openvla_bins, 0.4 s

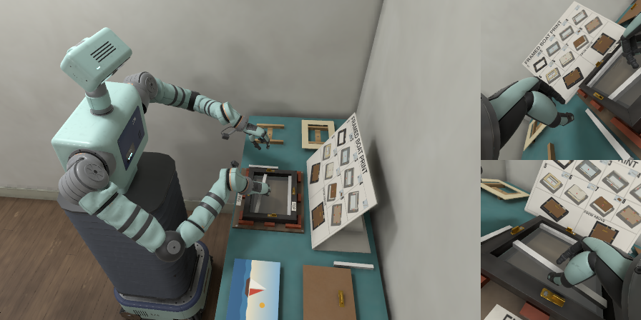R 80 124 1283, 10 36 93, 99 6 -13, 11, tips 13 22 104, 13 56 105, 6 36 59. L 91 -52 1348, 37 72 58, -89 10 44, 12, tips 12 -22 105, 13 -57 105, 6 -36 62. Base. Camera 1017, -4 -71 -70

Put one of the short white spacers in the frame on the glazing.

143 122 119 125 127 127 35 128 128 128 128 128 128 128 128 129 128 128 128 128 128 128 38 128 128 128 128 128 128 128 128 128 128 128 128
